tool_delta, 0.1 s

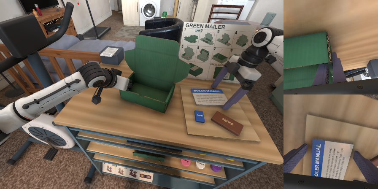R 358 408 420, -17 98 0, -5 0 -100, 128. L -67 402 487, 31 69 66, -90 0 43, 9. Base. Head 5 44. Camera 433, 0 69 72, 100 0 0

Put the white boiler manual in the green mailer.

R501499500500500500500 L503499501500501500499 B500500500
